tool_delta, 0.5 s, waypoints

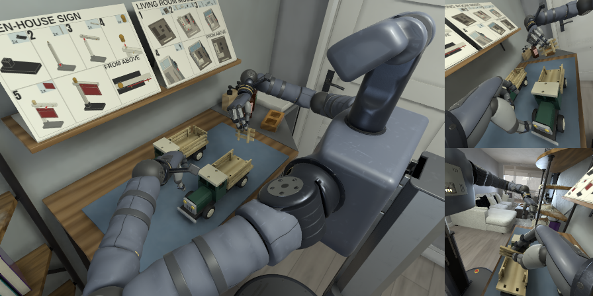R 112 567 828, 22 78 -59, -69 -31 -66, 0, tips 15 40 124, 24 53 126, 6 54 125, -10 42 56, -22 42 51. L -93 594 588, 23 94 27, 2 27 -96, 47, tips 15 -4 124, 15 -89 126, 6 -44 74, -10 -40 66, -22 -39 59. Base. Camera 820, 3 63 78, 100 -5 0

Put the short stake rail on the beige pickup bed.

R468464552527481506500t503525489i497485493m499488494r500500500l500500500 L444575523480477479499t500500500m500500500r500500500l500500500 B500500500
